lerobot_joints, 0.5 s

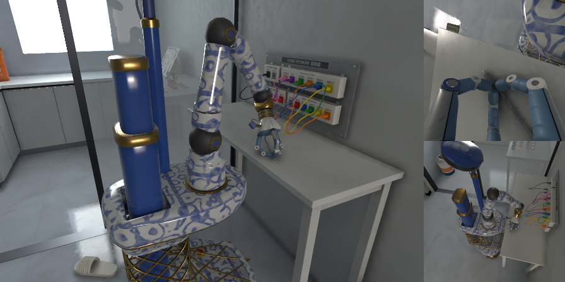R joints -20 6 -1 135 -34 66 -37, 313 -51 6, -14 -59 -79, 18 77 -61, 8, tips 0 -14 132, 12 4 131, -9 3 132. Torso joints 341. Base. Camera -254 -765 443, 37 84 -39, 91 -41 -1
{"j1.pos": -19.8, "j2.pos": 5.9, "j3.pos": -1.2, "j4.pos": 134.8, "j5.pos": -34.5, "j6.pos": 65.7, "j7.pos": -36.5, "grip.pos": 5, "thumb_x.pos": 0.0, "thumb_y.pos": -13.6, "thumb_z.pos": 132.2, "index_x.pos": 11.6, "index_y.pos": 4.1, "index_z.pos": 131.4, "middle_x.pos": -9.1, "middle_y.pos": 2.9, "middle_z.pos": 132.4, "t1.pos": 340.8, "forward.pos": 0.0, "left.pos": 0.0, "turn_left.pos": 0.0}

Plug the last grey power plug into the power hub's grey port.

{"j1.pos": -19.7, "j2.pos": 3.4, "j3.pos": -1.1, "j4.pos": 133.7, "j5.pos": -34.1, "j6.pos": 68.9, "j7.pos": -38.5, "grip.pos": 0, "thumb_x.pos": 0.0, "thumb_y.pos": -8.2, "thumb_z.pos": 129.5, "index_x.pos": 4.5, "index_y.pos": 2.1, "index_z.pos": 127.7, "middle_x.pos": -4.1, "middle_y.pos": 1.9, "middle_z.pos": 128.3, "t1.pos": 340.7, "forward.pos": 0.1, "left.pos": 0.1, "turn_left.pos": 0.0}
